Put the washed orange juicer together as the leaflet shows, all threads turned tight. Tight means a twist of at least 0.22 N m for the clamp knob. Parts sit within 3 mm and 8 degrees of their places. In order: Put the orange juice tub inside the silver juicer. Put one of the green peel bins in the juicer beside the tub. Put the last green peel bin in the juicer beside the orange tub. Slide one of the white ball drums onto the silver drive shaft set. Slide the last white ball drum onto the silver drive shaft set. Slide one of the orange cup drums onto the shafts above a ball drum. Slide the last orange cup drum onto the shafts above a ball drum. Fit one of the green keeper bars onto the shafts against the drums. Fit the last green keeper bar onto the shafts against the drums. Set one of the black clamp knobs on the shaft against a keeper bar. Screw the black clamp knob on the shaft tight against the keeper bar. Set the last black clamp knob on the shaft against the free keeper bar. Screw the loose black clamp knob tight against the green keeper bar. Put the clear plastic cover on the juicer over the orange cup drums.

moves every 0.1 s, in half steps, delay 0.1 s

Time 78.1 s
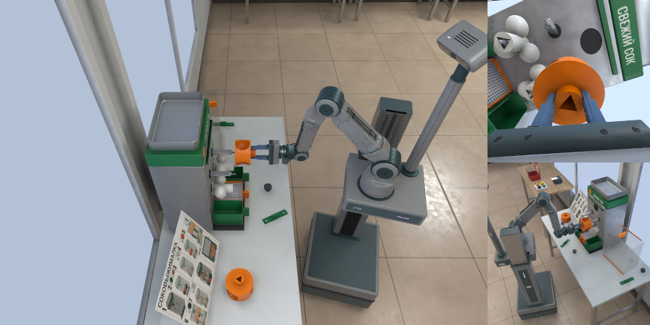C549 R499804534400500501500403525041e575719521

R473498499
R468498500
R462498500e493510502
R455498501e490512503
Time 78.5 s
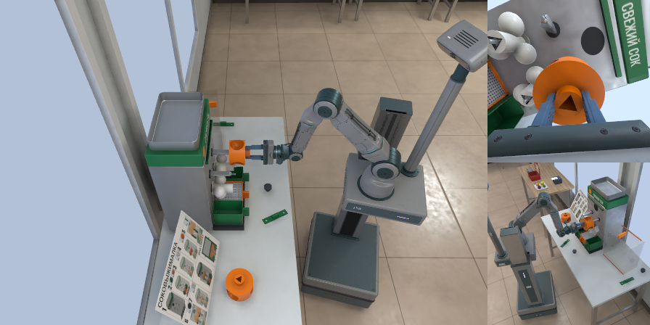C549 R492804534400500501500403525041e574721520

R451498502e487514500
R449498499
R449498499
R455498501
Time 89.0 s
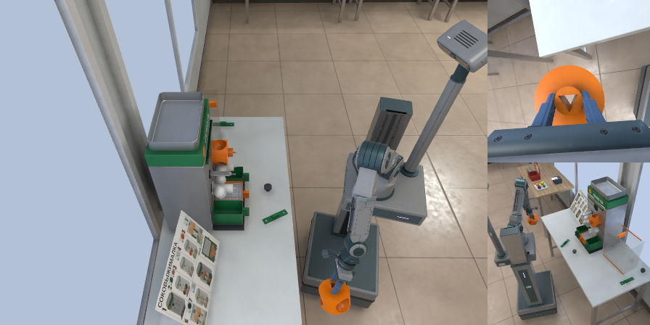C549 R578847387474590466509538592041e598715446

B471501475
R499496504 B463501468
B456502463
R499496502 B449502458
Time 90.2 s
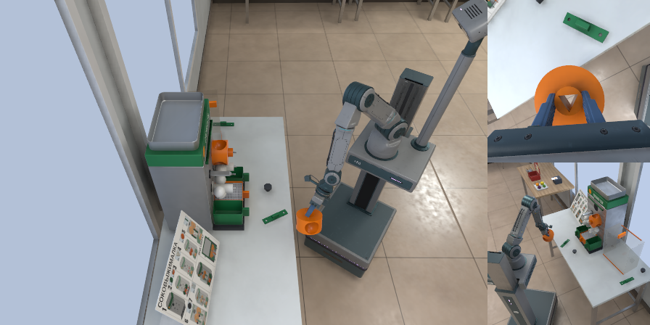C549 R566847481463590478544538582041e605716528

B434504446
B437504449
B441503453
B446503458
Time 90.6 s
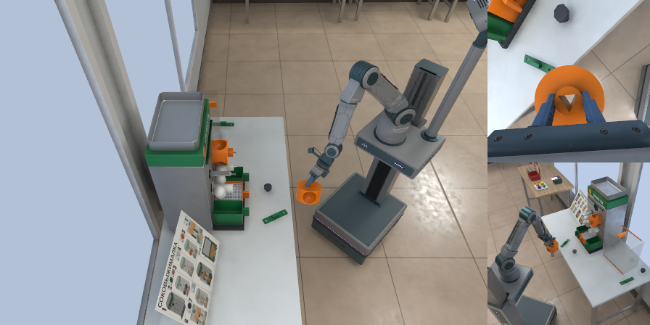C549 R572847523460590484557538573041e619716563

B453502462
R499498498 B460502467
B467501474
B475501481
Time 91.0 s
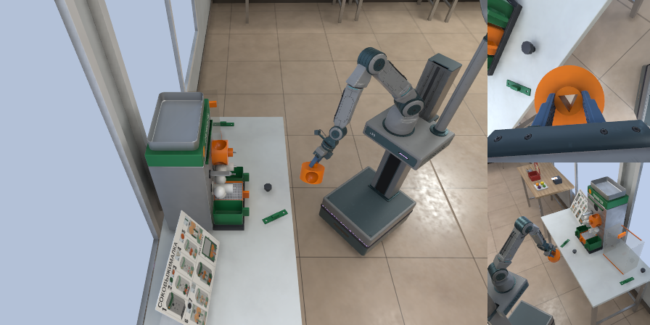C549 R581847552458590489565538566041e632715585

B483501488
R499500496 B491501493
B501501493
B513501486
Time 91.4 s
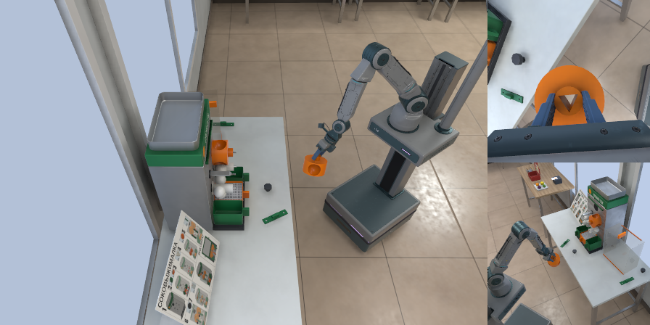C549 R586847562458590491568538563041e638715593

B525500472
R498500501 B535499455
B545498443
R497498504 B553497437
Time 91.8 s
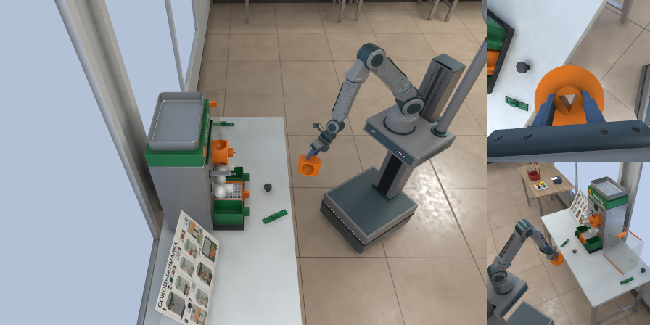C549 R575847564457590494571538559041e629715593

B560496432
B564495428
B566495427
B565495429
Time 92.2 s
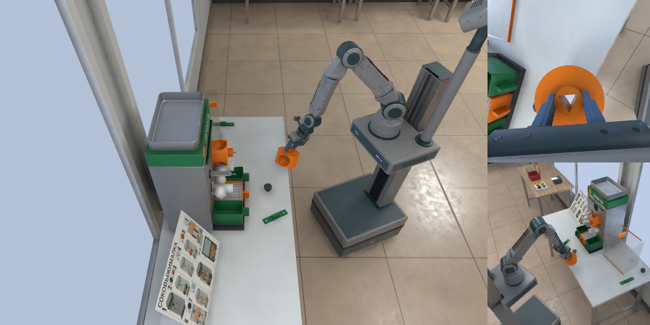C549 R547847579457590502581538545041e606715597

B562495433
B557495439
B550496448
B542497459
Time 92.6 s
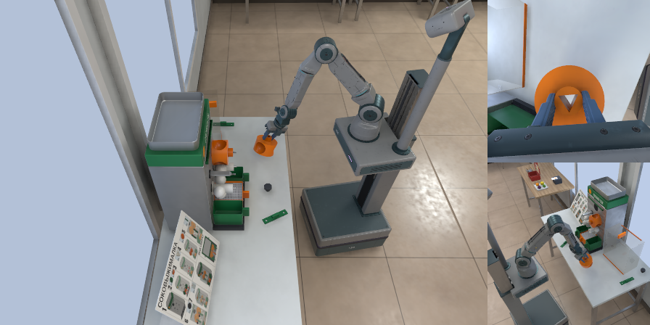C549 R521847602458590510588538527041e582715607

R503496497 B531497471
B519498482
R502496497 B508498495
hold
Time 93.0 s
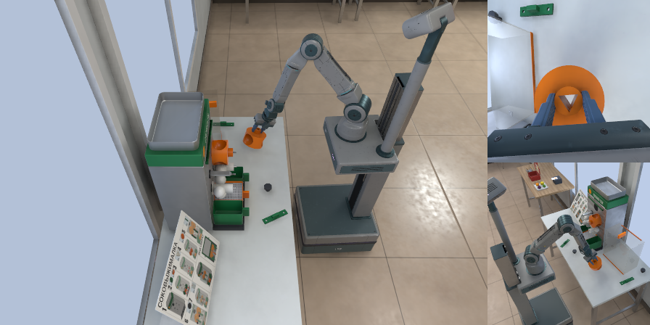C549 R508847615459590515591538518041e570715614

hold
R502498501500498500500
hold
R500498500
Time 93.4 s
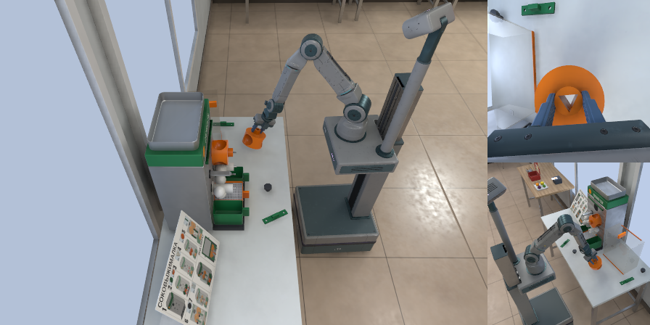C549 R508847614459590514591538519041e570715613

hold
hold
hold
hold
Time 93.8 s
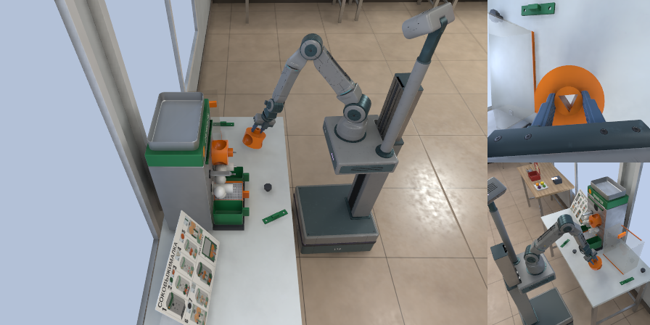C549 R508847614459590514591538519041e570715613

B500500500 E502500
E516500
E542501
E575502
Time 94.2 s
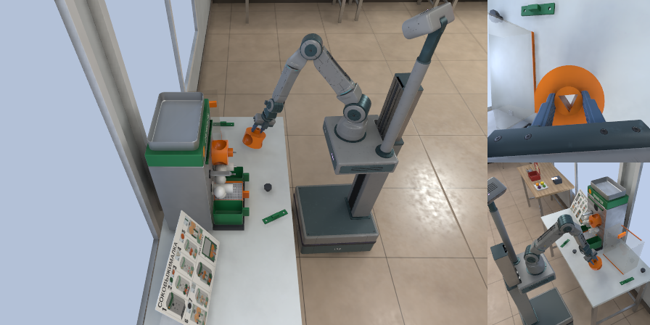C549 R508847614459590514591538519041e570715613

E607503
E631503
E643503
E643503
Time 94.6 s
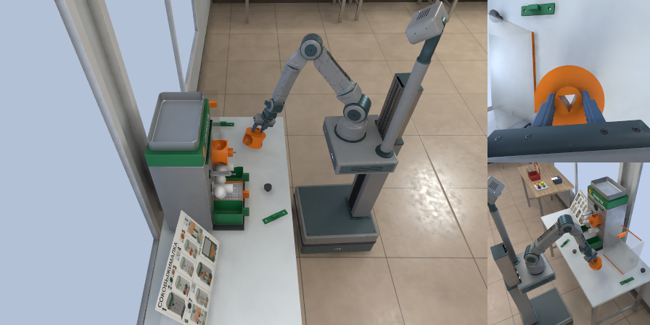C549 R508847614459590514591538519041e570715613

E631503
E608503
E575502
hold
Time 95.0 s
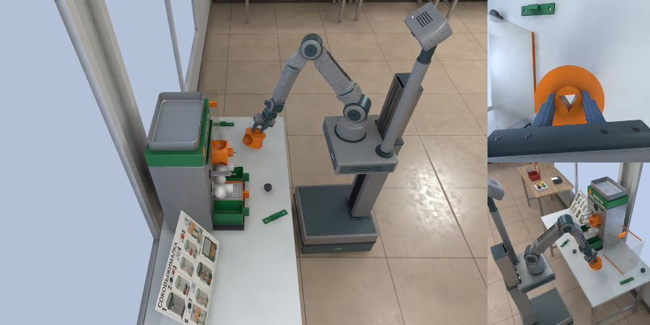C549 R508847614459590514591538519041e570715613

hold
hold
hold
hold
hold
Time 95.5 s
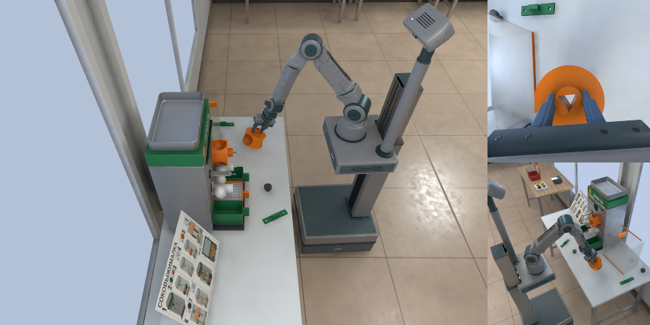C549 R508847614459590514591538519041e570715613

hold
R499486475500506502500
R498472449500514502500
R497458422499520504500
R498452408500522508500
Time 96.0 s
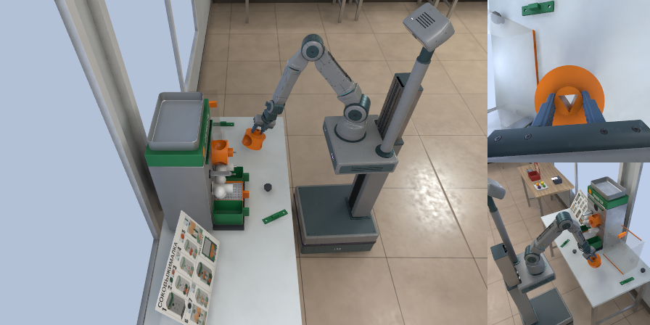C549 R508843607459590517591539512041e570713608

R499452402500524512500
R502454400497524514500
R504458399497522516500
R506460397498522520500e510490453
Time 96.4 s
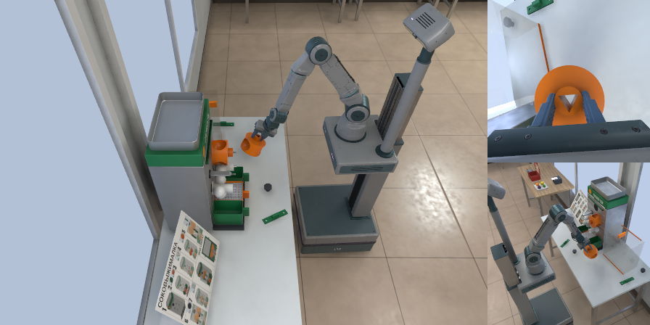C549 R508833585455586524588547496041e573707592

R509462396497522524500
R510462398494520527500
R510464398494520529500
R510464398494518531500
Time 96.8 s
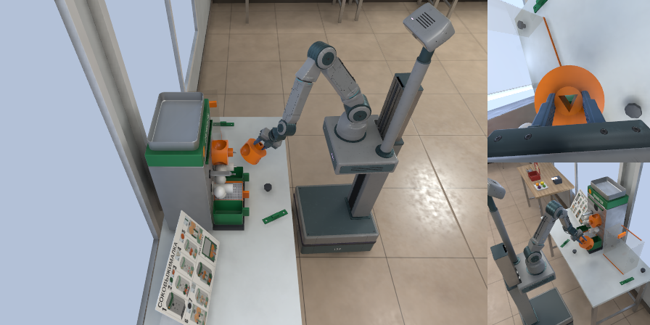C549 R510825563444577529576562481041e575706581

R512466398493516533500
R512468402491516535500
R511470404491514535500
R508470408491512535500
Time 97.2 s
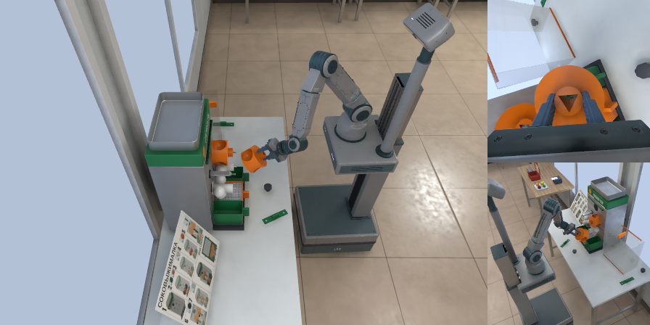C549 R512818541430564533555577468041e575708567

R503470413491510537500
R496470418491508537500e491534441
R492470421491508537500
R487470422491508537500
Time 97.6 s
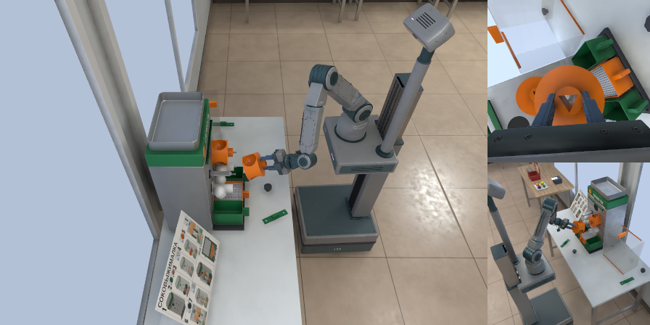C549 R512812522418545535530586459041e574714553

R486470420491506537500
R487472422491506535500
R486476440492506529500
R484482460494502521500
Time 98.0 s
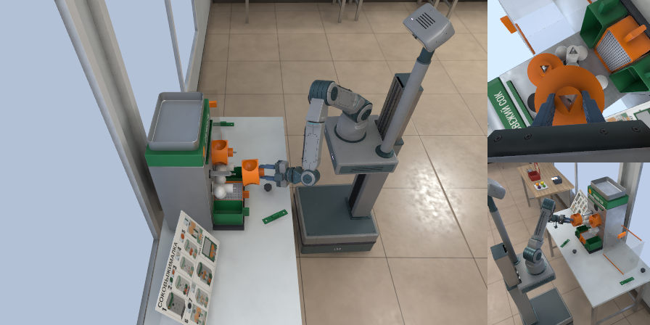C549 R509806505411526538505587452041e573723540

R487490481495500513500
hold
R500498500
hold
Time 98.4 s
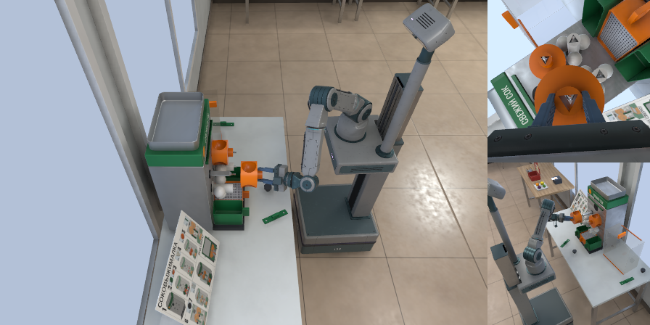C549 R507804501410520538498586449041e573727535

R500498500
R489498502
R479498504
R473498503
R473498503
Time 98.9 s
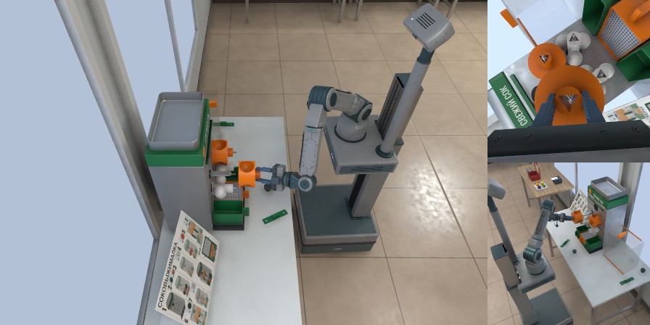C549 R504804502410520538498586449041e572727536

R473498501
R473498501
R471498500
R471498500
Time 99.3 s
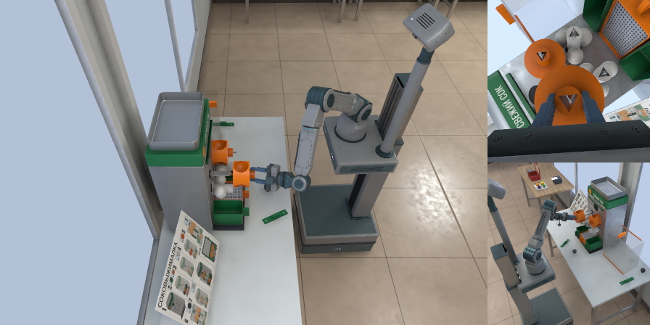C549 R498804502410520538498586449041e570728536

R467498502
R463498501
R455498501
R451498502
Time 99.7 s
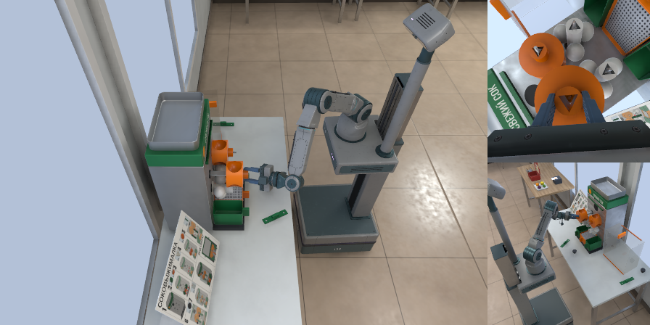C549 R490804502410520538498586449041e568731537

R449498502
R451498500
R455498501
R461498502
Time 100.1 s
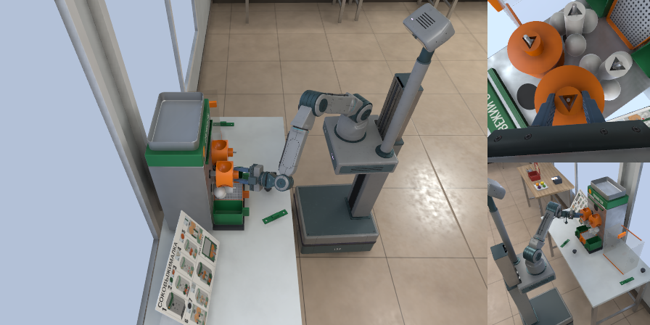C549 R479804502410520538498586450041e564734538

R471498500
R482498500
hold
R498496500
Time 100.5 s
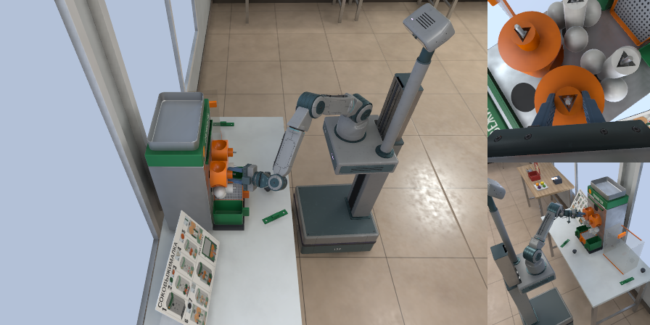C549 R473804502410520538498586450041e562737538

hold
hold
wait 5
R500498500500500500531
hold
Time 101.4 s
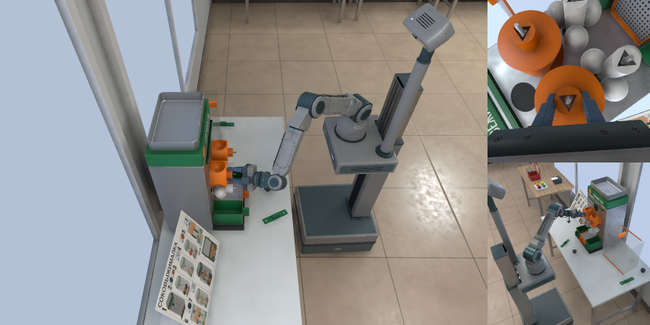C549 R473804502410520538498586449041e562737538

hold
hold
R516502499
R541502500
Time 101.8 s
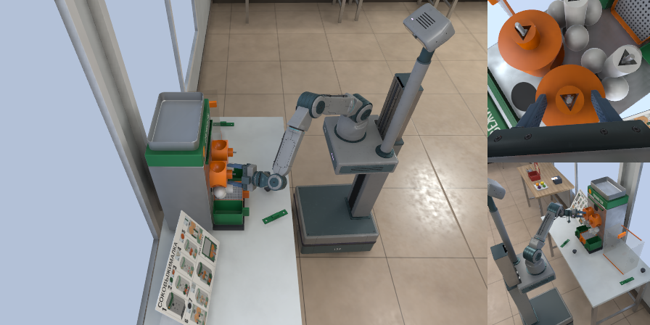C549 R473804502410520538498586449072e562737538

R557502499499500496500
R559508502496500489500
R552516506492502478478
R544526515488502471500
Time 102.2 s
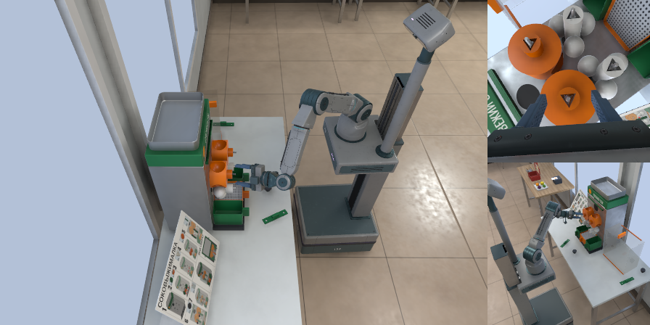C549 R484805502410524537502586448072e565732538

R542532517486502467500
R541540510486502467500e491484535
R541548500484502466500
R541550498484504466500
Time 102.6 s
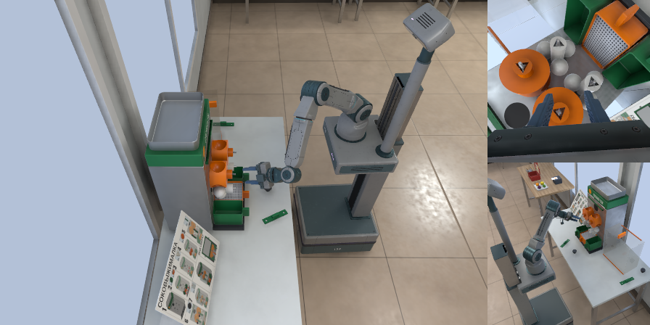C549 R493812504419547534520578440050e565727545

R541550498484504466500
R541554498484504466500
R541558498484506468500
R542562494484506468500
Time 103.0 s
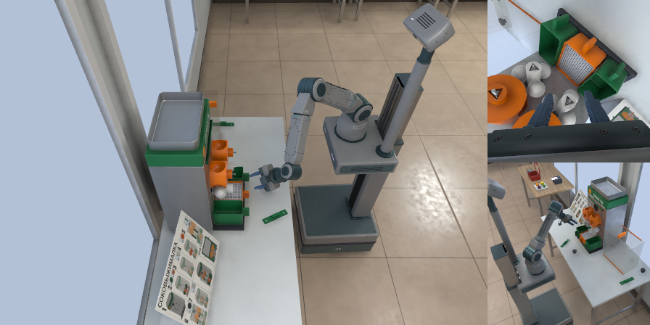C549 R502823504434570529536563431050e562727551

R545564491484508468500
R546566487482508468500
R544568484482508468500
R544568486482508470500
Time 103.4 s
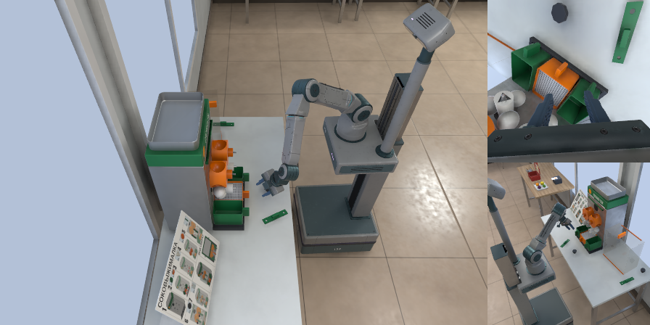C549 R512837502454586523545544422050e557732554

R546570485482508470500
R546574485484510470500
R547576479484510470500
R548580475482510470500
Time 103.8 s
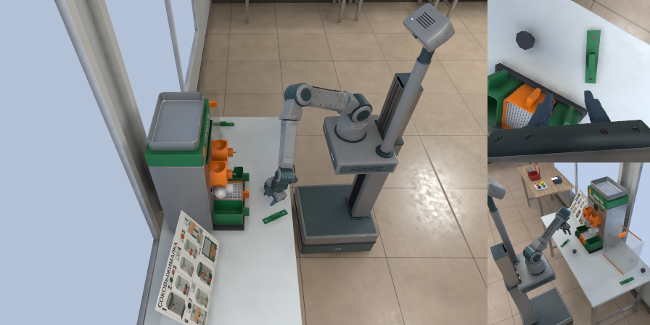C549 R521853498476596513547523415050e550741557

R543570478483508472500e467564520
R533552486486506479500e473554521
R520530494490504488500
R509512498
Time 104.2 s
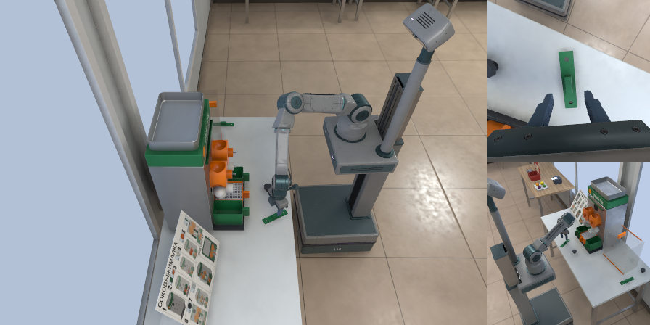C549 R530868494496600502544503410050e544754560

hold
R500500500
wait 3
R500502502
hold
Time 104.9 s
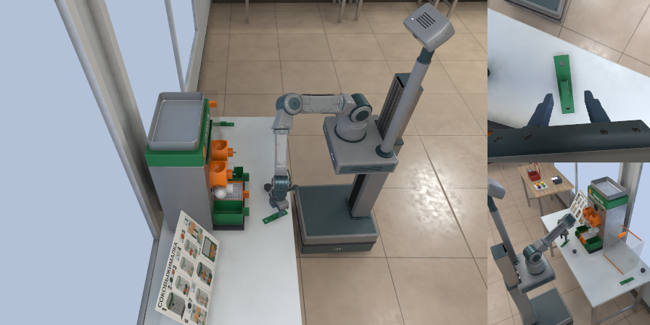C549 R531870493498600500544501410050e543756561

R500500500
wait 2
R493526507500498500500
R487550512
R490552508500498500500
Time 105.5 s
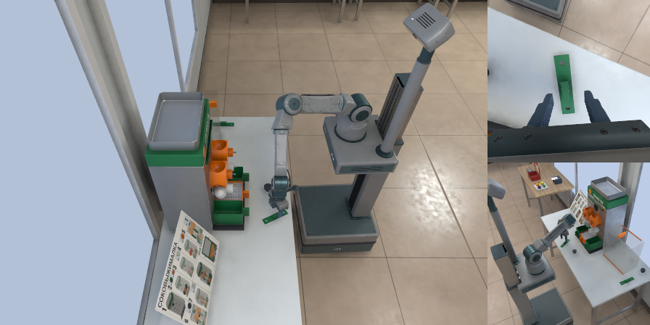C549 R531872494498600500544501410050e542758561

R498540502500498500500
R502528500
R500518500
R500508500
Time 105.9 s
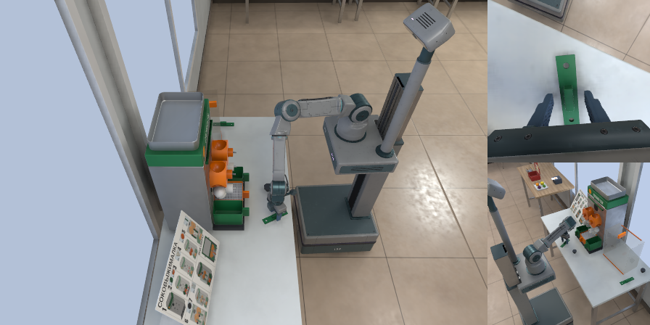C549 R530881495499600500545501411050e541764559

R500502500
R500500500
R500500500500500500460
R500500500500500500460
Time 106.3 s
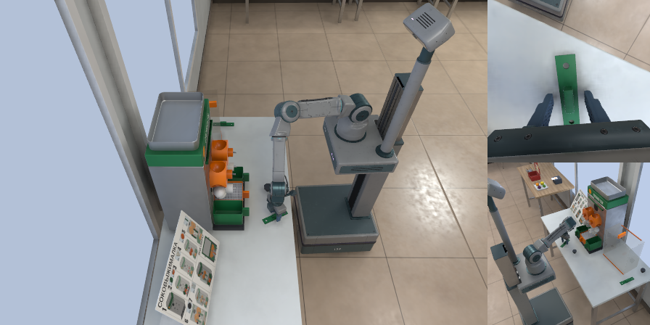C549 R529882495499600500545501411050e541765559

R500500500500500500460
R500500500500500500482
R500498500
R500488500
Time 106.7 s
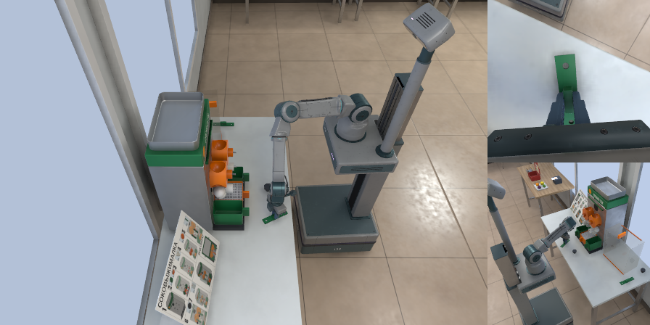C549 R529882495499600500545501411013e541765559

R500476500
R500470500
R500472500
R500482502
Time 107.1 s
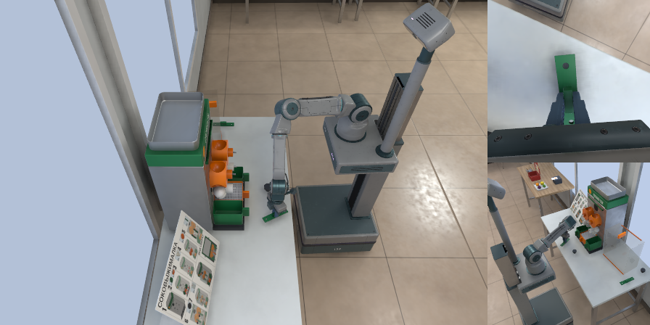C549 R529877495498600500545501411013e541762560

hold
hold
hold
R496488499500504508500
R490478498500508518500
